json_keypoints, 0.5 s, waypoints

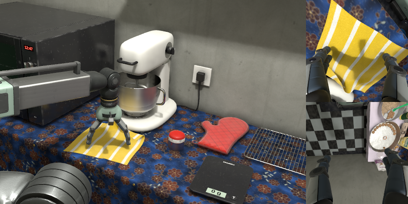R 672 50 994, 0 0 -100, 0 100 0, 126, tips 0 -75 146, 12 74 147, -12 74 147. L 243 772 796, 0 0 -100, -80 -60 0, 126, tips 0 73 146, 12 -71 147, -12 -71 147. Camera 877 -154 1485, -40 81 -43, 88 47 6
{"right": {"points": [671.9, 50.6, 1114.4, 671.9, -22.6, 994.6, 671.9, 123.5, 994.3], "thumb": [0.0, -74.9, 145.6], "index": [11.5, 73.6, 146.7], "middle": [-11.5, 73.6, 146.7]}, "left": {"points": [243.3, 772.4, 916.4, 184.7, 728.3, 796.5, 301.6, 816.0, 796.3], "thumb": [0.0, 72.6, 145.6], "index": [11.5, -70.9, 147.0], "middle": [-11.5, -70.9, 147.0]}}

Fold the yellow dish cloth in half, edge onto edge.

{"right": {"points": [671.8, 50.2, 1114.5, 671.8, -22.9, 994.6, 671.8, 123.2, 994.5]}, "left": {"points": [242.7, 771.9, 889.3, 184.2, 727.9, 769.5, 301.1, 815.5, 769.2], "thumb": [0.0, 72.5, 145.7], "index": [11.5, -71.3, 146.9], "middle": [-11.5, -71.3, 146.9]}}
